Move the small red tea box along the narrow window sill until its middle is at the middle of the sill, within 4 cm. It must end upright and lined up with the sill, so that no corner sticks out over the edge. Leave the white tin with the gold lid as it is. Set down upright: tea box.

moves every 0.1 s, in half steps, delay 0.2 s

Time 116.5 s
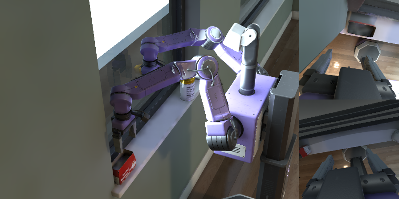C534 R493760650500600500546500589094e566716690 L467759551500600500546500589094e545694582

hold
R513500506 L502504506500492500500
R530500516 L507508515501478502500
R558498532 L512518530499458503500e520500510
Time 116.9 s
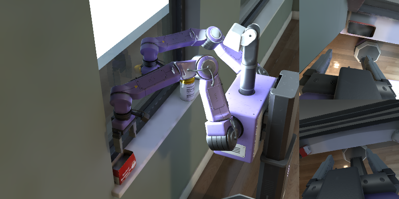C534 R494760651500600500546500589094e566716691 L467760551500600500544500590094e545694582

R587498548 L516528543499438504500e531496505
R612498561 L514542556499422504500e529494499
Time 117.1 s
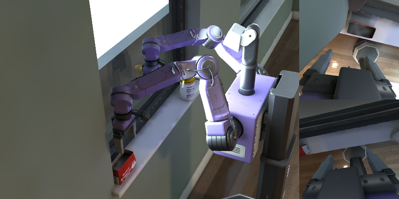C534 R497760652500600500546500589094e569715694 L468761553499600500537500593094e546694583

R627500569 L506554563499414504500e519496500
R632500571 L489564562497410505500e496502506
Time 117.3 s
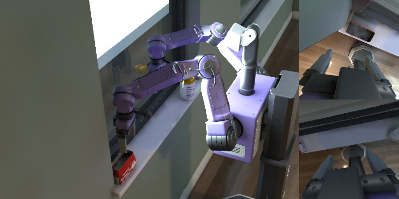C534 R506760657499600500546500589094e576714702 L469764557498600499516501599094e549694583

R632500571 L469572554497410505500e471508507
R632500571 L453578542499410504500e451516510
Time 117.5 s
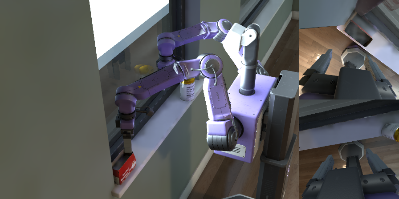C534 R519760665499600500546501589094e586714711 L468770564497600497483502599094e549694584

R634500571 L447580532500410506500e438522509
R631500569 L452580522500410506500e439522505
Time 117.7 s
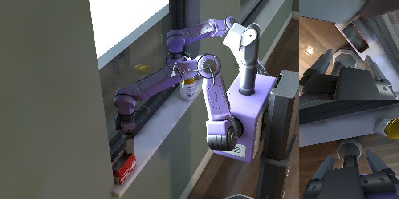C534 R528760670499600500546501589094e596715718 L465775567497600496464502593094e545695584

R629500568 L463576514500412506500e447520506
R611500559 L477566507500422506500e458516501
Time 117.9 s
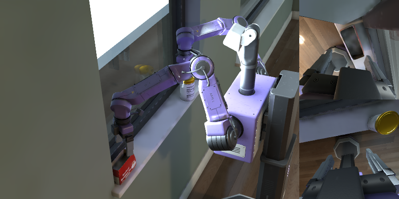C534 R539760676499600500546501589094e607718723 L461782569497600495441502581094e540697585

R591502547 L487552504499436504500e472514503
R558502530 L494534502499458503500
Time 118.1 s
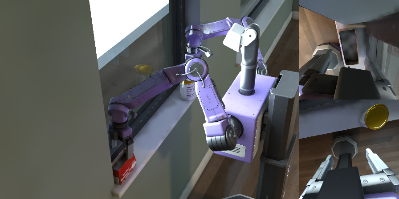C534 R549760681499600500546501589094e618722727 L458788570496600494423501564094e536699585

R530500516 L497518499499478503500
hold
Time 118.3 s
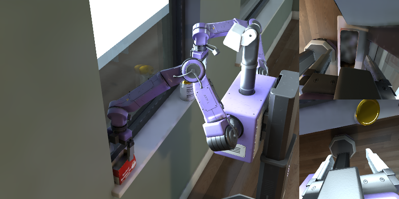C534 R555760684499600500546501589094e624726728 L458792570497600493414501551094e534700586

hold
hold
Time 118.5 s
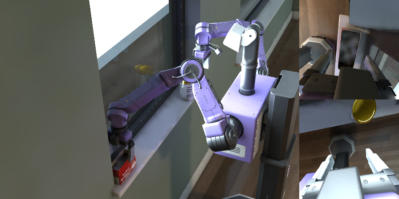C534 R556760685500600500546500589094e625726728 L458793570496600493412500548094e534700586

L500502500
L502516499
L504534499
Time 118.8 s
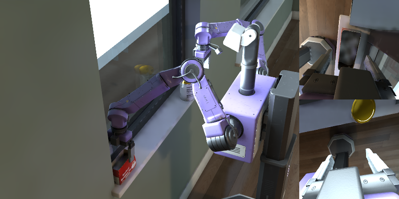C534 R556760685500600500546500589094e625726728 L458793570496600493412500548094e534700586

L504548499502500499500
L503556497502500499497
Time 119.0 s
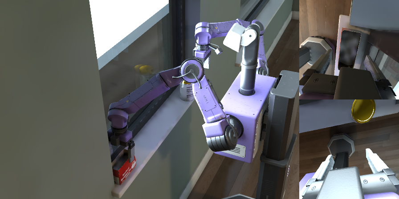C534 R556760685500600500546500589094e625726728 L458794570496600493412500548094e533700586

L502560499
L502560499500502500497
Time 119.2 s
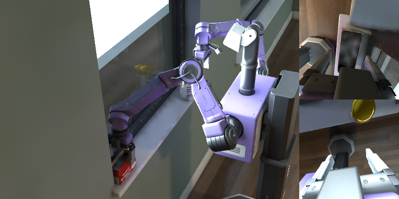C534 R556760685500600500546500589094e625726728 L458798570496600493412500548092e531701586

L502558499
L502552499500500500497
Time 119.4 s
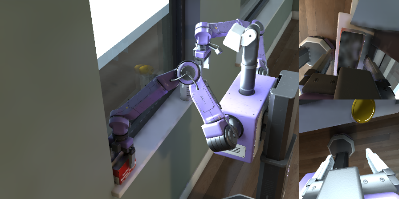C534 R556760685500600500546500589094e625726728 L458804570496600494412500548088e529703587

L500536500
L500518500500500500497
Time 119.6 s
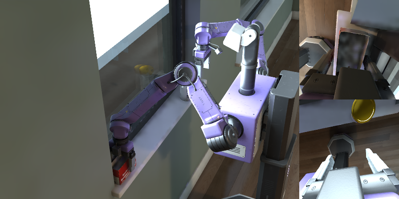C534 R556760685500600500546500589094e625726728 L458809570496600493413500549085e526704587

hold
L500500500500500500497
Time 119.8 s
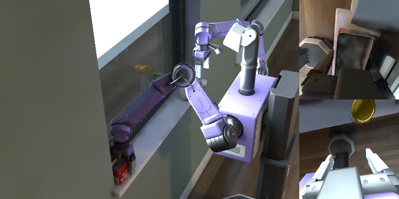C534 R556760685500600500546500589094e625726728 L458812570497600493413500549082e525705587

hold
L500500500500500500497
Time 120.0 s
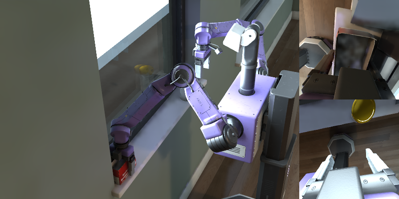C534 R556760685500600500546500589094e625726728 L458812570496600493413500549079e525705587

hold
L500500500500500500497
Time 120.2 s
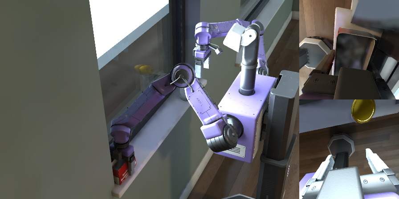C534 R556760685500600500546500589094e625726728 L458812570496600493413500549076e525705587

hold
L500500500500500500497
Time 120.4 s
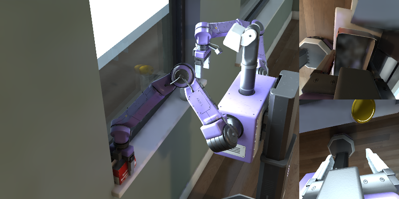C534 R556760685500600500546500589094e625726728 L458812570496600493413500549073e525705587

hold
L500500500500500500497
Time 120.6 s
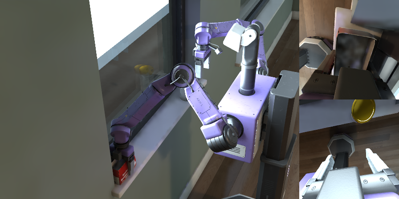C534 R556760685500600500546500589094e625726728 L458812570496600493413500549071e525705587

hold
hold
